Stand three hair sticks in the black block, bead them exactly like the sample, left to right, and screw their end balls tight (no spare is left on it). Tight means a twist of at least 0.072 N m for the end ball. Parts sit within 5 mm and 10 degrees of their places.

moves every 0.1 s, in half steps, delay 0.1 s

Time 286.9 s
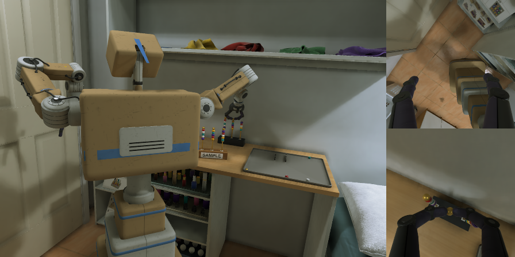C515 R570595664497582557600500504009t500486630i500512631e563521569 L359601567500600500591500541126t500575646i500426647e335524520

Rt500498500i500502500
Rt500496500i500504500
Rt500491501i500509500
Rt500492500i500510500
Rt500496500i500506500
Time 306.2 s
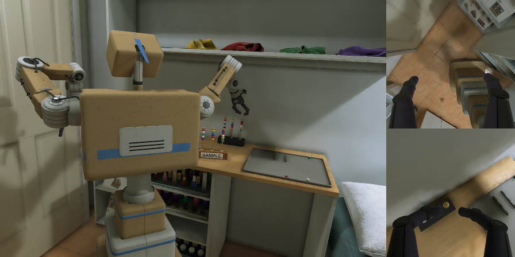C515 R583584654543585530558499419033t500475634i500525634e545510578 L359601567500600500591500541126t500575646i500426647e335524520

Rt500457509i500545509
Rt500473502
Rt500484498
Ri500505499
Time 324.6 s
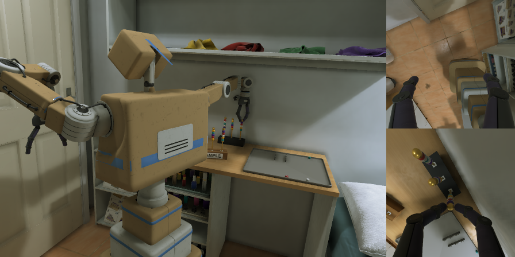C515 R583592658499600499581501559018t500482646i500517646e540541612 L351601512500600500562500579126t500575646i500426647e351524459

Rt500499500
R500496494500496500500t500499500i500501500
R500496494500476500500
R499496496500450500500
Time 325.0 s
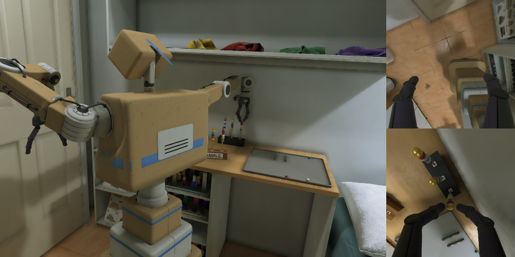C515 R583592658499600499576501565022t500481646i500519647e540541612 L351601512500600500562500579126t500575646i500426647e351524459

R499496496500422500500
R499496496500402500500
R499496496500392500500
R499496496500388500500
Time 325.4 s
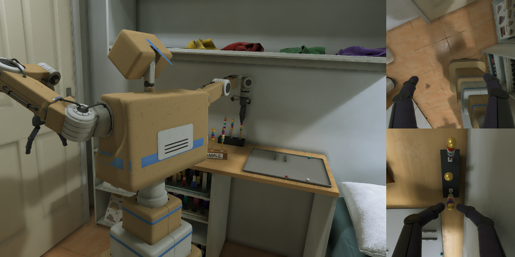C515 R583592658500600499521501598022t500480646i500519647e540537611 L351601512500600500562500579126t500575646i500426647e351524459

R500496497500388500500
R502496496500388500500
R500496494500392500500
R499496496503390500500
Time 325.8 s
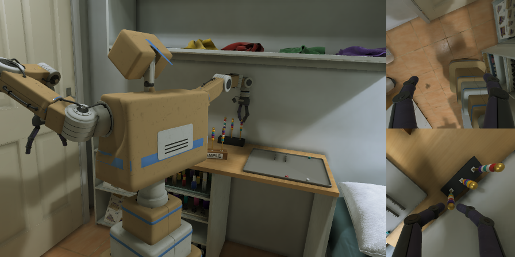C515 R583592658500600499444501583023t500480646i500519647e540531608 L351601512500600500562500579126t500575646i500426647e351524459

R500496497503388500500
R500496497500388500500
R500496497500392500500
R500496497500392500500
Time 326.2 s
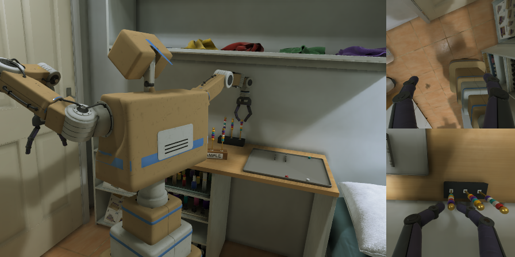C515 R583592658500600500401500516023t500480646i500519647e541526605 L351601512500600500562500579126t500575646i500426647e351524459

R502496496500392500500
R500496494500390500500
R499496496501390501500
R500496497501390501500
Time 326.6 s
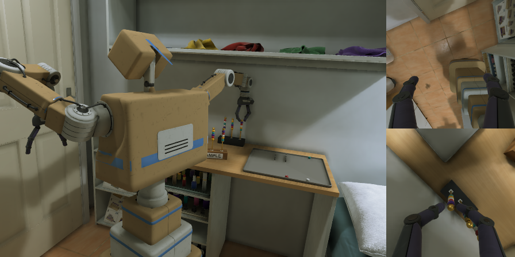C515 R583592658500600500419500441023t500480646i500519647e543525604 L351601512500600500562500579126t500575646i500426647e351524459

R500498497501390501500
R500498497503390500500
R500496497501390499500
R500496497500392500500e518530500
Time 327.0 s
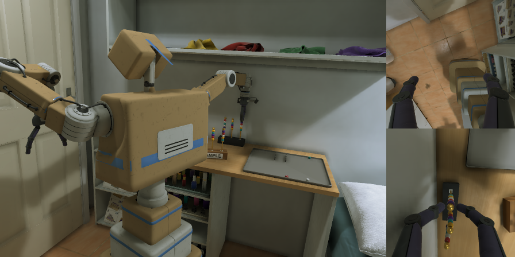C515 R583592658500600501486501401023t500480646i500519647e545527603 L351601512500600500562500579126t500575646i500426647e351524459

R499498496500410500500
R502498496501434501500
R499496496501462501500
hold
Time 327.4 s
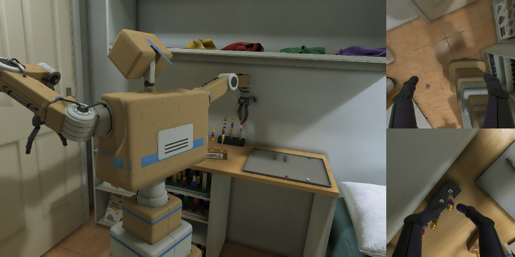C515 R583592658500600501536501407023t500480646i500519647e547531603 L351601512500600500562500579126t500575646i500426647e351524459

R499498496500498500500
hold
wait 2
R500496497
R501494499497500500500t500505500i500495500
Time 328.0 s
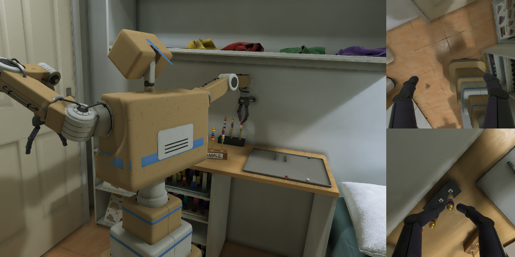C515 R583592658500600501537501407023t500480646i500519647e547531603 L351601512500600500562500579126t500575646i500426647e351524459

hold
Rt500505500i500495500
R499496496500500500500t500501499i500497499
Rt500505498i500493497
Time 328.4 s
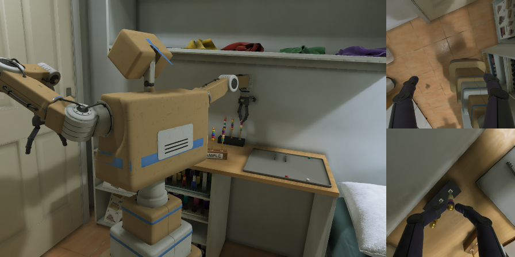C515 R584592658500600500537500407013t500485646i500515647e548532603 L351601512500600500562500579126t500575646i500426647e351524459

Rt500508497i500488495
R499498496500504500500t500509497i500487495
R499496496500524500500
R499496496500550500500
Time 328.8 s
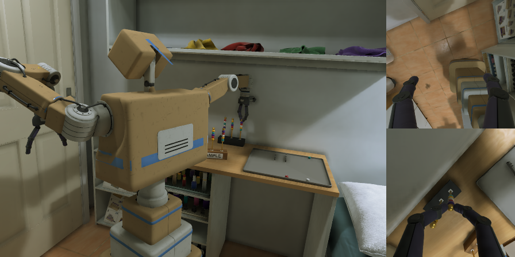C515 R583592658500600500534500406009t500487645i500513645e547531603 L351601512500600500562500579126t500575646i500426647e351524459

R500498497500580500500
R500498497500600500500
R502496496500608500500
R502496496500610500500
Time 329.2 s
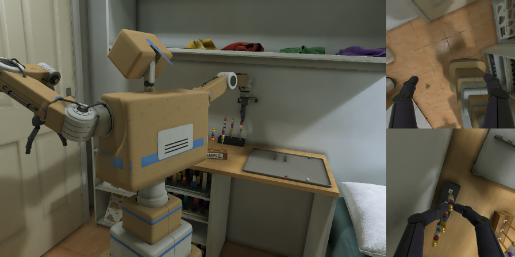C515 R583592658500600500475500403009t500487645i500512645e545527604 L351601512500600500562500579126t500575646i500426647e351524459

R500498497500610500500
R500498497500610500500
R499498496500610500500
R500496497499608499500
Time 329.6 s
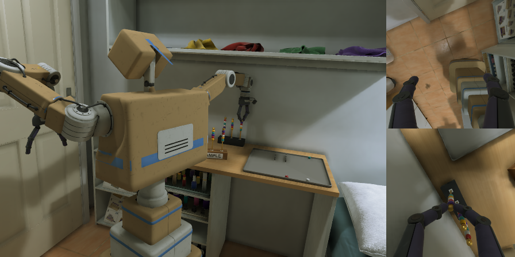C515 R584592658499600500413499451009t500487645i500512645e543526604 L351601512500600500562500579126t500575646i500426647e351524459

R500496497499610499500
R500498497500610500500
R500498494500610500500
R502498496500608500500
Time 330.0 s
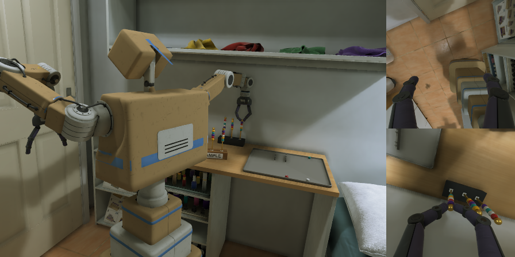C515 R584592658499600500404499529009t500487645i500512646e542528606 L351601512500600500562500579126t500575646i500426647e351524459

R500498497499610499500e492522515
R500498497500610500500
R499498496500610500500
R500498494500610500500
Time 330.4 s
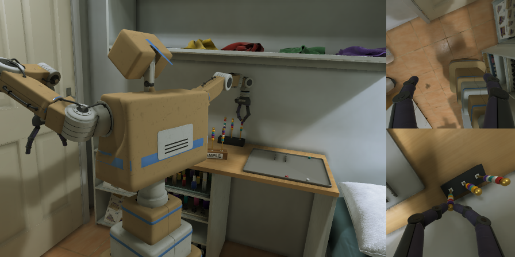C515 R584592658500600501454500589009t500487645i500512646e541532609 L351601512500600500562500579126t500575646i500426647e351524459

R500498494500610500500
R502498496500610500500
R500498497500612500500
R499498496500608500500
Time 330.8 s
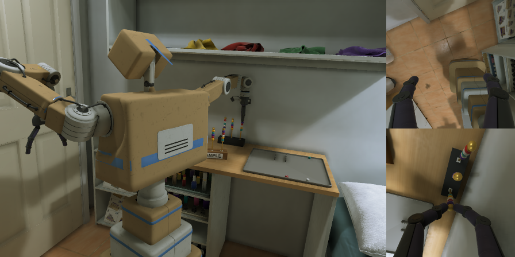C515 R584592658501600500532500595009t500487645i500512645e540539611 L351601512500600500562500579126t500575646i500426647e351524459

R499498496501590501500
R500496494501566501500t500506498i500492497
R502498496500538500500t500502499i500497499
R500498497500514500500t500499500i500501500
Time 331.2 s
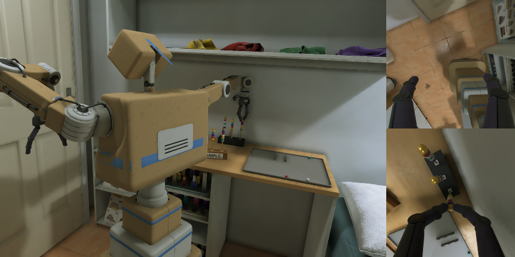C515 R584592658500600500579500561009t500487645i500513646e540541612 L351601512500600500562500579126t500575646i500426647e351524459

Rt500497500i500503500
Rt500496500i500504500
hold
Rt500498500
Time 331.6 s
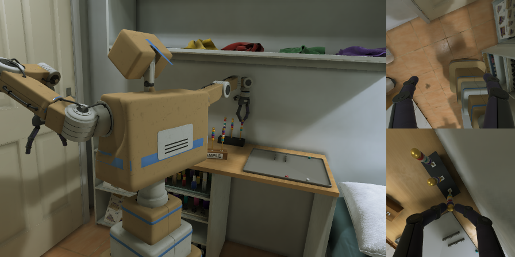C515 R584592658500600500581500559016t500483645i500516646e540541612 L351601512500600500562500579126t500575646i500426647e351524459

Rt500498500i500502500
R500496494500496500500i500502501
R500496494500476500500t500498501
R499496496500450500500
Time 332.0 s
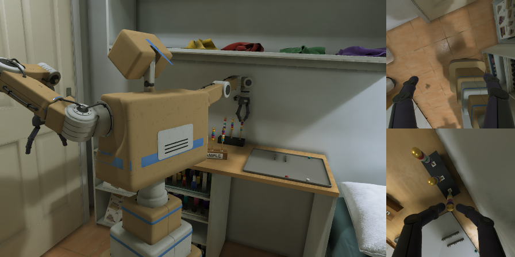C515 R584592658500600500577500564021t500481646i500519646e540541612 L351601512500600500562500579126t500575646i500426647e351524459

R499496496500420500500i500501500
R499496496500402500500
R499496496500392500500
R500496497500388500500
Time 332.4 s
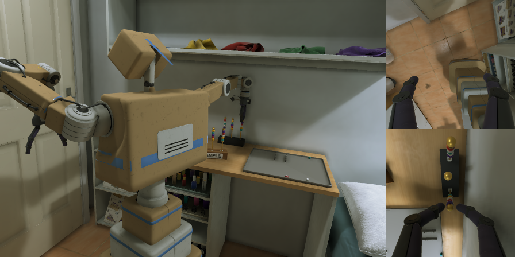C515 R584592658500600500521500598023t500480646i500519647e540537611 L351601512500600500562500579126t500575646i500426647e351524459

R500496497500388500500
R500496494500390500500
R500496494500388500500
R499496496501390501500
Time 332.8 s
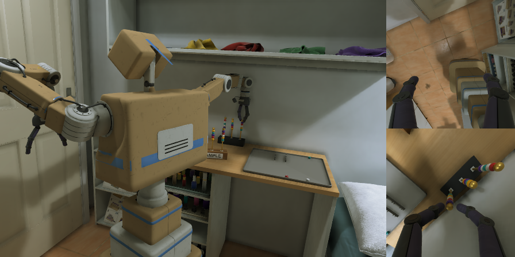C515 R584592658500600499444501583023t500480646i500520647e541531608 L351601512500600500562500579126t500575646i500426647e351524459

R500496497501390501500
R500496497501392499500
R500496497501392499500
R500496497500392500500
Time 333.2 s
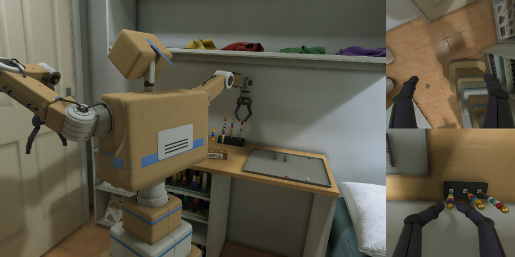C515 R584592658500600500401500517023t500480646i500520647e542527605 L351601512500600500562500579126t500575646i500426647e351524459

R500498497500390500500
R500498497501390501500
R500496494501392501500
R500496494500392500500
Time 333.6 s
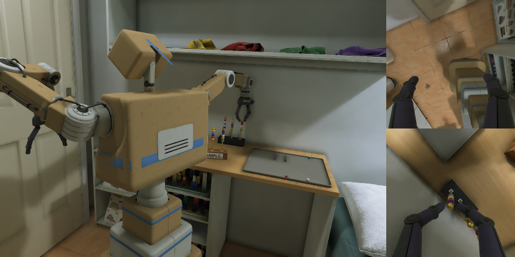C515 R584592658500600500419499441023t500480646i500520647e543526604 L351601512500600500562500579126t500575646i500426647e351524459

R500496497500388500500
R500496497501390501500
R500498497501390501500
R500496497501394501500
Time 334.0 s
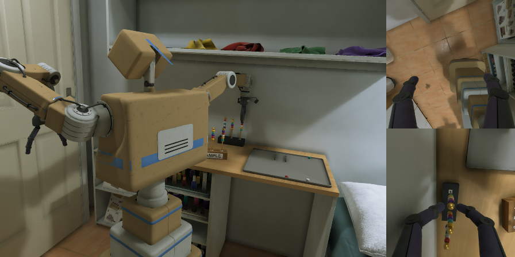C515 R584592658500600499486499401023t500480646i500520647e545528604 L351601512500600500562500579126t500575646i500426647e351524459

R500496497500410500500
R499498496500432500500
R499498496501462501500
hold
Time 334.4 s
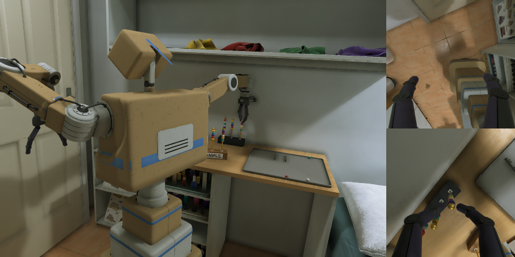C515 R584592658500600499536499407023t500480646i500520647e547531603 L351601512500600500562500579126t500575646i500426647e351524459

hold
hold
hold
R503496495
R503496495500500497500
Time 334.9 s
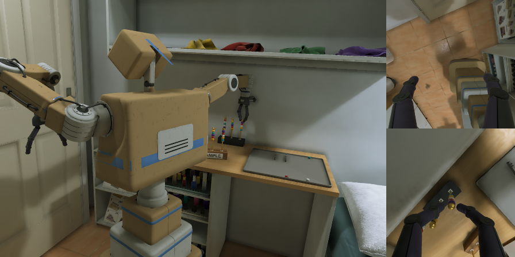C515 R584592658499600500537500407023t500480646i500520647e547532603 L351601512500600500562500579126t500575646i500426647e351524459

hold
R500496494t500506500i500495500
hold
Rt500506500i500495500
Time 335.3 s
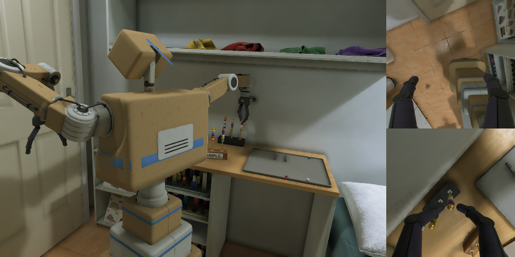C515 R584592658501600500537499407018t500483646i500518647e547531603 L351601512500600500562500579126t500575646i500426647e351524459

Rt500502499i500499499
Rt500505498i500493498
Rt500508497i500489496
R500498497501504501500t500509497i500486495
R500496497501524501500
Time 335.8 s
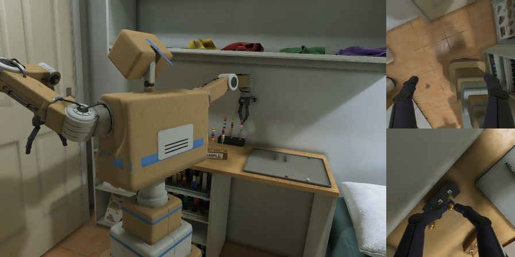C515 R584592658500600500536500407010t500488646i500514646e547531603 L351601512500600500562500579126t500575646i500426647e351524459

R499496496500550500500
R499498496500578500500i500488496
R497498497500600500500i500489496
R500498497500610500500t500507497i500490496
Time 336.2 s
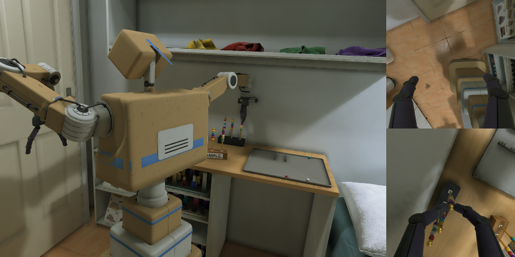C515 R584592658500600500485500401009t500488646i500513646e545528603 L351601512500600500562500579126t500575646i500426647e351524459

R500496497499610499500
R500498497499610499500t500506498i500491497
R499498496500610500500
R499496496500608500500
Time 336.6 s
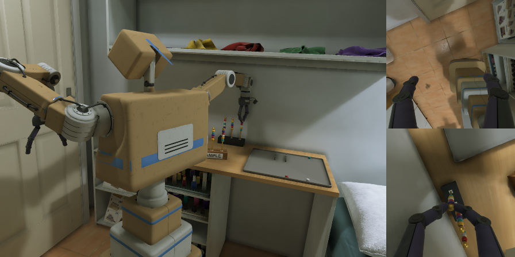C515 R584592658500600500418499443010t500487646i500513646e543526604 L351601512500600500562500579126t500575646i500426647e351524459

R500498497500608500500i500492497
R499498499500610500500t500506498
R497498497499612499500t500505498i500493497
R499498496499612499500e495514512
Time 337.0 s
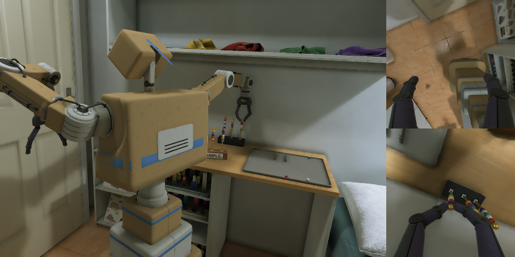C515 R584592658500600500402500519010t500487646i500514646e542527606 L351601512500600500562500579126t500575646i500426647e351524459

R500498497500610500500i500493498
R500498497500608500500
R499498496500608500500t500506498i500491497
R499498496500610500500
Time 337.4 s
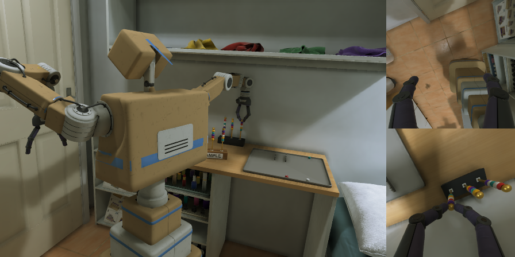C515 R583592658500600500446500584010t500488646i500514646e541531608 L351601512500600500562500579126t500575646i500426647e351524459

R499498496500608500500t500505498i500492497
R500498497500612500500
R500498497500610500500t500504498i500493497
R500498494500610500500
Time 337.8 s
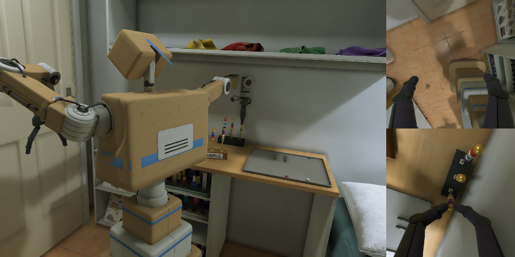C515 R583592658500600500523500597010t500487646i500514646e540538611 L351601512500600500562500579126t500575646i500426647e351524459

R500498494500606500500
R499498496500590500500t500506498i500491497
R500498497500568500500t500505498i500492497
R502498496501538501500t500502499i500497499
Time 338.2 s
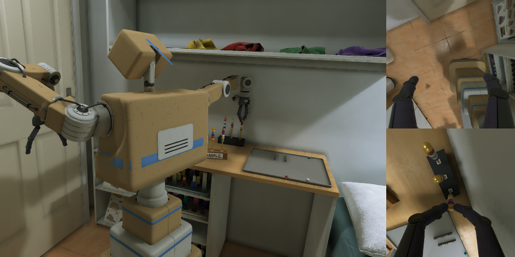C515 R583592658500600500577500564010t500487646i500514646e540541612 L351601512500600500562500579126t500575646i500426647e351524459

Rt500499500i500501500
Rt500497500i500504500
Rt500495500i500505500
hold
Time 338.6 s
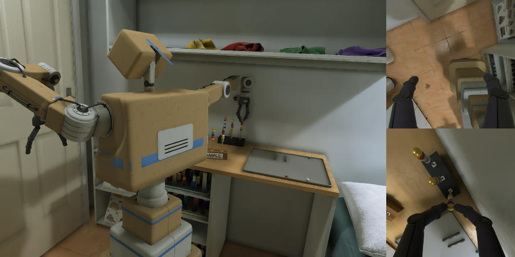C515 R583592658500600500581500559016t500484646i500517646e540541612 L351601512500600500562500579126t500575646i500426647e351524459

Rt500497500i500502500
Rt500498500
R499494496500496500500
R499492496500476500500i500501500
R499490496500450500500
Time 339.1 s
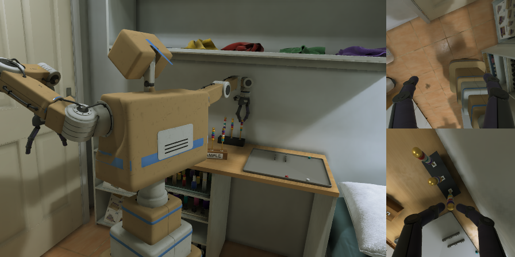C515 R583592658500600500579500561022t500481646i500519646e540541612 L351601512500600500562500579126t500575646i500426647e351524459

R500486497501420499500
R500484497500400500500
R499482496500392500500
R500484494500390500500
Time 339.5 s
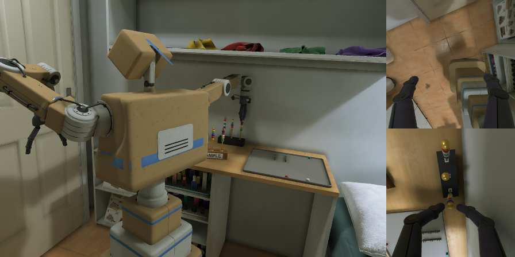C515 R583590658500600500530500595023t500480646i500519646e540537611 L351601512500600500562500579126t500575646i500426647e351524459

R499486496500390500500
R499490496500388500500t500505500i500496500
R499494496500390500500
R500496497500390500500
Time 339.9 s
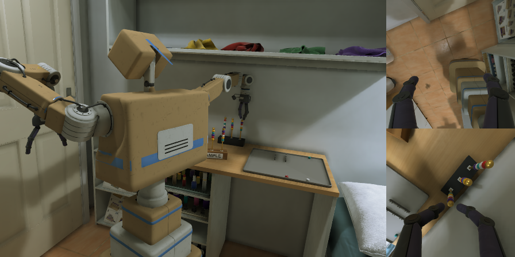C515 R583588658500600499453500588019t500483646i500518646e540530608 L351601512500600500562500579126t500575646i500426647e351524459

R500496497500390500500t500505500i500496500
R502496496501388501500i500496500
R502496496501388501500t500504500i500496500
R500496497503390500500t500505500i500496500
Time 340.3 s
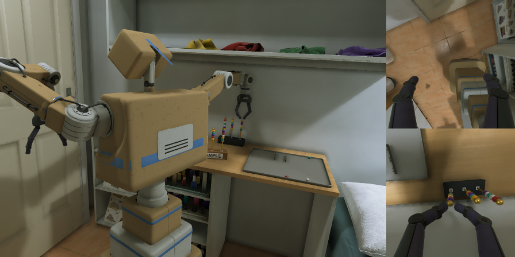C515 R583588658499600499404500527009t500488646i500513646e542527606 L351601512500600500562500579126t500575646i500426647e351524459

R499496496501390499500i500496500
R499496496500392500500t500505500i500496500
R500496497500392500500i500496500
R500498497501392501500i500496500
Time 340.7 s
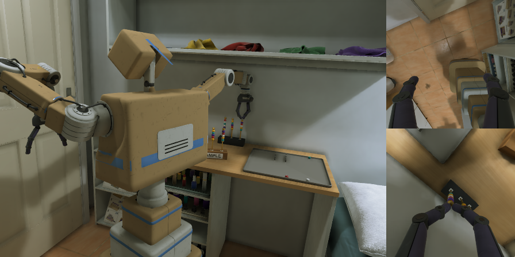C515 R583588658500600499414500449000t500494646i500509646e543525604 L351601512500600500562500579126t500575646i500426647e351524459

R500496497501390501500i500495500
R500496497500388500500t500503499i500497499
R500496497500390500500t500505498i500495497
R499498496501394501500i500495497
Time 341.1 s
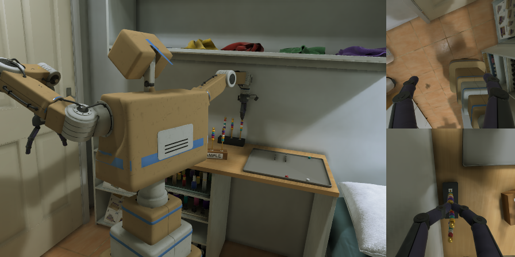C515 R583588658501600499476499403000t500494646i500508647e545527603 L351601512500600500562500579126t500575646i500426647e351524459

R500498494501410501500
R500498494501432501500
R500498497500462500500
R500496497
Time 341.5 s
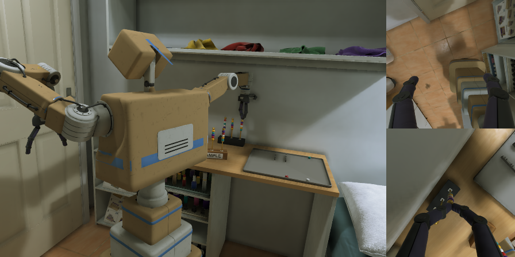C515 R583588658500600500535500406000t500495646i500508646e547530603 L351601512500600500562500579126t500575646i500426647e351524459

Ri500495498
Rt500503498
hold
hold
R499502496501500501500t500503499i500496498
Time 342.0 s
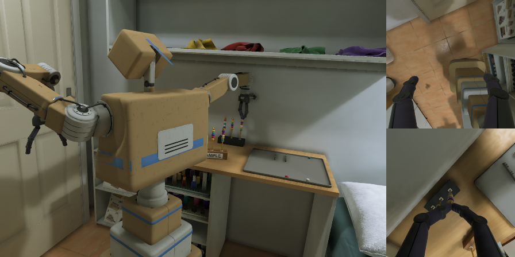C515 R584588658501600500537499407000t500495646i500508646e547531603 L351601512500600500562500579126t500575646i500426647e351524459

R500506497
R500508497
R500508497
R499508496
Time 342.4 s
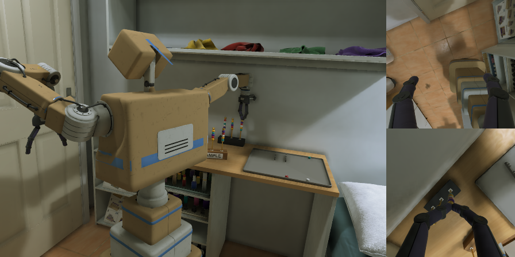C515 R583590658500600500537500407000t500495646i500508646e548531603 L351601512500600500562500579126t500575646i500426647e351524459

R499512496500504500500t500505498i500492497
R500512497500522500500
R500512497499546501500t500505498i500491497
R501512499499572501500
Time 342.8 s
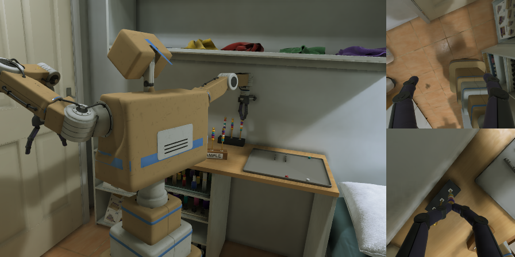C515 R583590658500600500521500402000t500495645i500509646e547530603 L351601512500600500562500579126t500575646i500426647e351524459

R501512499500590500500t500506498i500490497
R500512497500600500500
R500512497500602503500
R501512499500602503500
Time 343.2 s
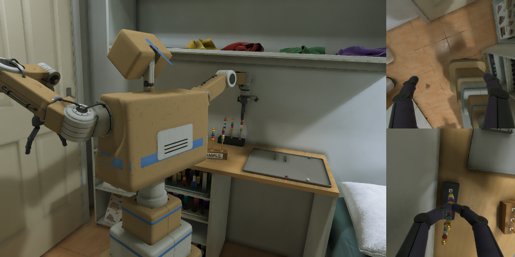C515 R583590658500600501455501411000t500495646i500509646e544526603 L351601512500600500562500579126t500575646i500426647e351524459

R501512499499602501500
R500512497499602499500
R500512497499598499500
R500512497499584501500
